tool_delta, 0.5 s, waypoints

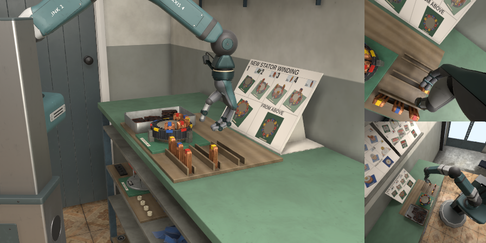R 80 318 1037, -60 80 -10, 78 61 14, 30, tips 15 24 124, 24 69 126, 6 70 125. Base. Camera 462, 0 29 96, 100 1 0

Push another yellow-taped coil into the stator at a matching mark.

R468525516500484478499t500500500i500500500m500500500 B500500500
